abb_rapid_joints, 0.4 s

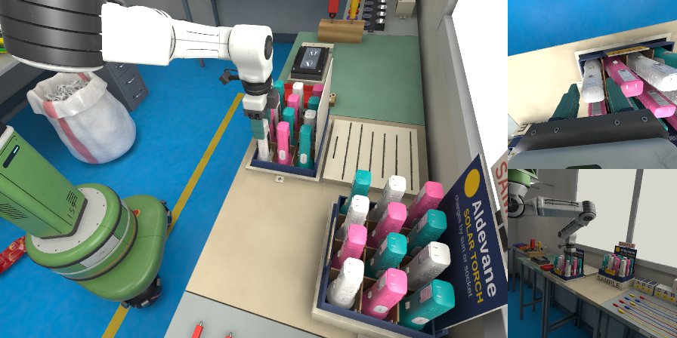R joints 55 97 -120 118 81 -61 86, 787 -71 128, 0 0 -100, 37 93 0, 51. Torso joints 515. Base. Camera 786 -618 630, -5 63 -78, 99 -6 -11
MoveAbsJ [54.6,96.6,-119.9,118.4,80.8,-60.7,86.0], vmax, fine, tool0;
g_MoveTo 50.7;
Set_torso [514.8];
Set_base [0.0,0.0,0.0];

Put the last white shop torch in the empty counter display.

MoveAbsJ [56.3,102.5,-113.9,121.5,88.2,-63.2,84.4], vmax, fine, tool0;
